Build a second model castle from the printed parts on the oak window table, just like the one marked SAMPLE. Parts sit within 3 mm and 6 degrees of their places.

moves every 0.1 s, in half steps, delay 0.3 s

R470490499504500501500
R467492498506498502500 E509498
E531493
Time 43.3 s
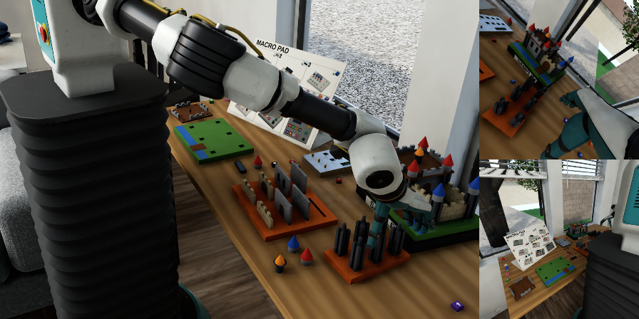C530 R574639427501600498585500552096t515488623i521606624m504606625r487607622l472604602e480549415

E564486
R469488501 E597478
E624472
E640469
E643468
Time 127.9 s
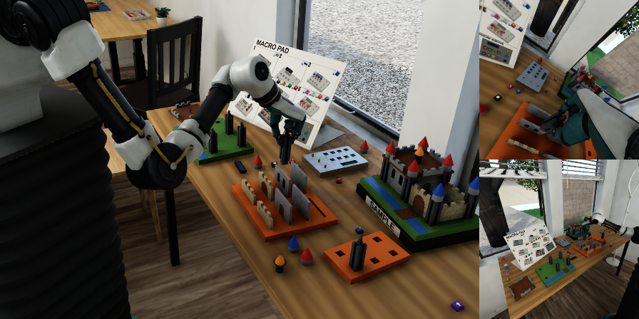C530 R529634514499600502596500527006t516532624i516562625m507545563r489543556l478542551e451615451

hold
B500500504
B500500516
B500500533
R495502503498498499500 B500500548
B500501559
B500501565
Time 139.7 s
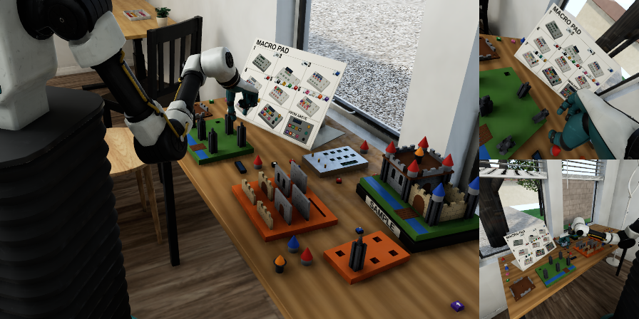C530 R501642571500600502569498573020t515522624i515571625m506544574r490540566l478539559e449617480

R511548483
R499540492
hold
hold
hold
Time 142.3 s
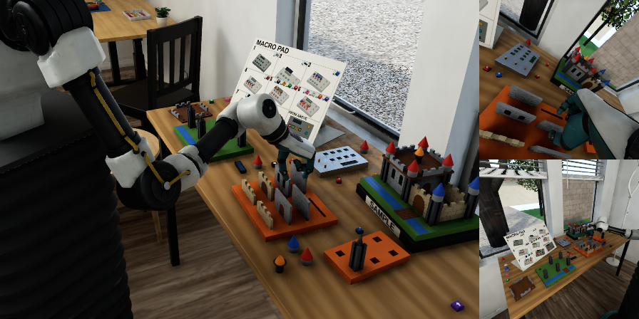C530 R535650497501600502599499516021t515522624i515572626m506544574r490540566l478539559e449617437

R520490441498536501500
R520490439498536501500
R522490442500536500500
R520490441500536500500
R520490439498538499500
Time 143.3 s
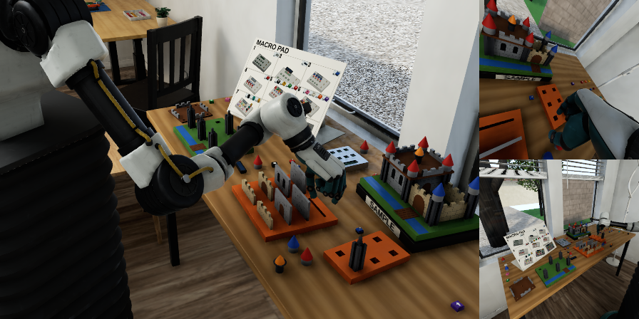C530 R548646466501600501588500453021t515522624i515572626m506544574r490540566l478539559e461607423

R519488435500538500500
R519486437498538499500
R519484435498538499500
R518486439500536500500
R514490446500536500500
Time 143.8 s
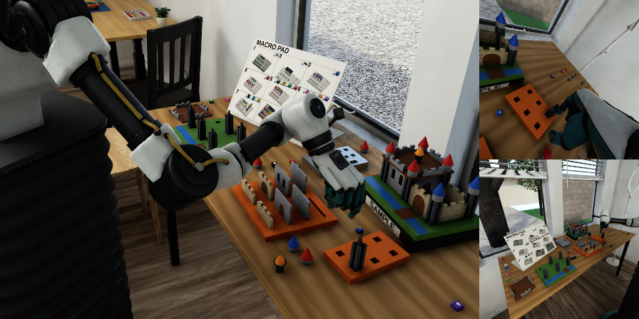C530 R555643451501600501568500427021t515522624i515572626m506544574r490540566l478539559e468600418

R510496453500532500500
R503512468500520500500
R501522477
R497518489
hold
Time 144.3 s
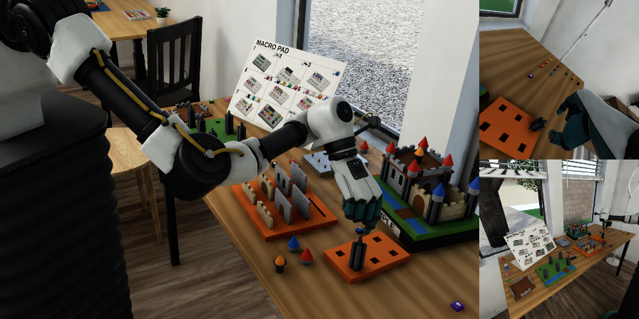C530 R560642438500600500544500410021t515522624i515572626m506544574r490540566l478539559e474595419

hold
R494492500
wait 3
R496490501
R498490501
hold
hold
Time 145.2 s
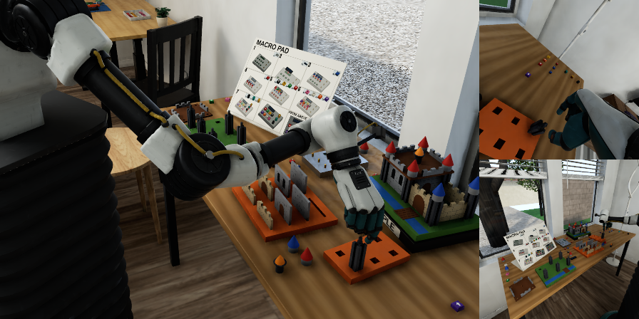C530 R561646436499600500542500409021t515522624i515572626m506544574r490540566l478539559e473596420

hold
R497506510501496496500
R501520519502494494500
R502532521502494494500
R500534515502496494500
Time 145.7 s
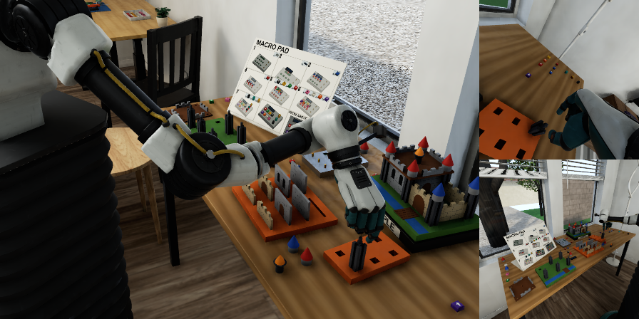C530 R562645436499600499542500409021t515522624i515572626m506544574r490540566l478539559e474596421

R495532509
R494524505503498497500
R496516505
R498508508
R497498510
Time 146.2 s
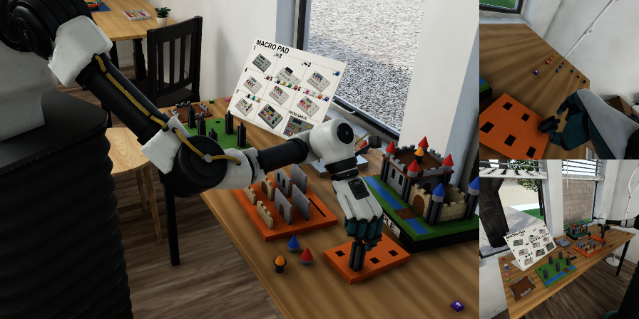C530 R563655440501600500545499411021t515522624i515572626m506544574r490540566l478539559e471600427

hold
hold
hold
hold
R497484511t500505500i500493499
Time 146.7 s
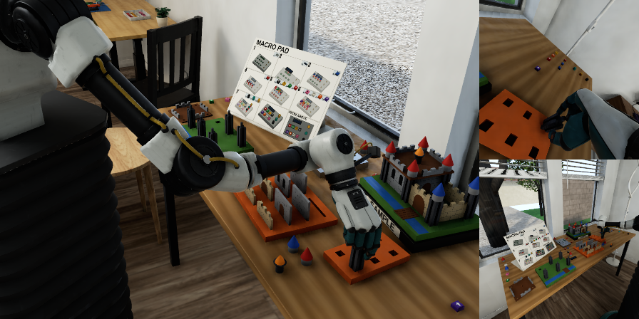C530 R563660439500600500545500411021t515522624i515572626m506544574r490540566l478539559e471602430

hold
Rt500505500i500493500
Rt500505500i500496500
Rt500504500i500495500
Rt500504500i500494500
Rt500501500i500498500
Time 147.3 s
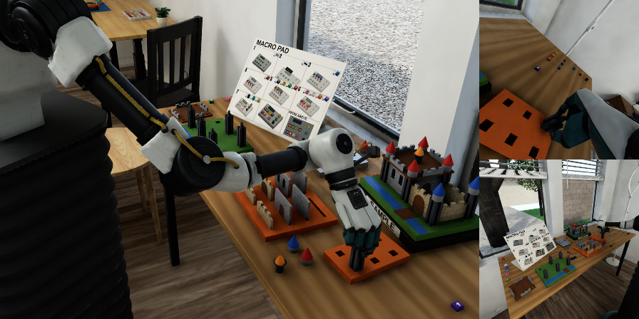C530 R563659439500600500545500411012t515527624i515565626m506544574r490540566l478539559e471602430

Rt501508498i501493498m500500499r500500499l501500499
Rt501514495i502487495m500500497r500500497l501500497
Rt502518494i503484494
R497482510m500500497r500500497l501500497
R496464507t502518495i503483494m500500497r500500497l501500498
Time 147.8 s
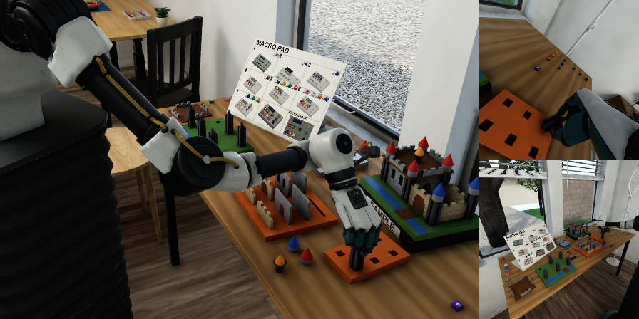C530 R563659439500600500545500411008t515530625i515561626m506544574r490540565l479539559e471602430

R496444507m500500497l501500498
R492432521501494496500m500500497r500500497l500500498
R485436537501488498500
R476446566502480499500m500500497r500501497l500500498
R469458589502474499500
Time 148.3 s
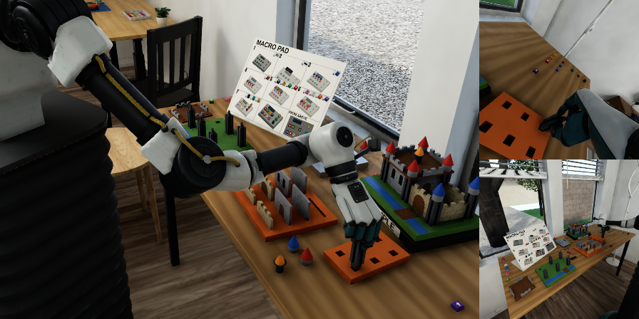C530 R562654439501600500546499411006t515531624i516561625m506544569r490540561l479539555e471600427

R465466598500470500500m500500497r500501498l500501498
R463470595499470502500
R465470596500472500500m500501497r499501499l500501499
R465470596500472500500
R466472592500472500500
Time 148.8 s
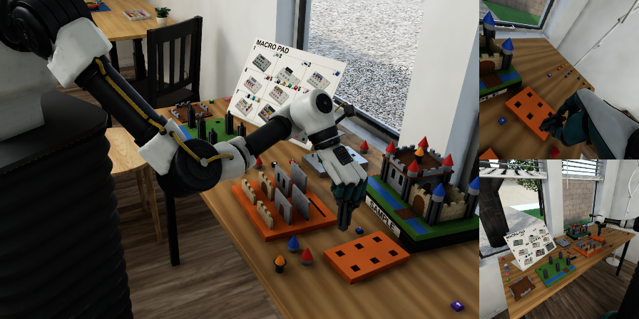C530 R556643459501600500563499422006t515531624i516561625m506544565r490541557l479540552e469603431

R467474588500472500500r500501499l500501499
R473480571500478500500
R481484549500484500500
R488492526
hold
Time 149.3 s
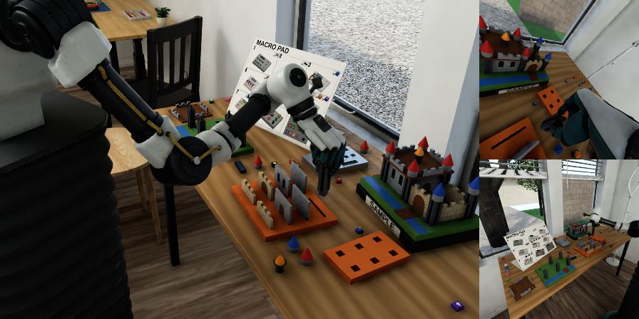C530 R549635482501600500580500440007t515531624i516561625m506545563r490542556l478541551e464609447

hold
hold
hold
hold
R494500498
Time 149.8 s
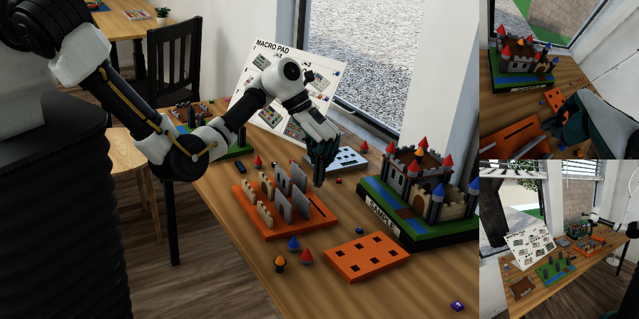C530 R547634487501600501583500444007t515531624i516561625m506545563r490542556l478541551e462610452

hold
R494500498500498500500
hold
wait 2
B501500503
B503501513
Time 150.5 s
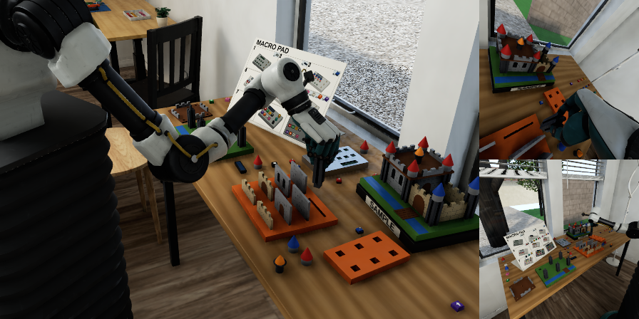C530 R547634487501600501583500444007t515531624i516561625m506545563r490542556l478541551e462610451

B507502527
B511502541
B514503553
B516504562
B518505569
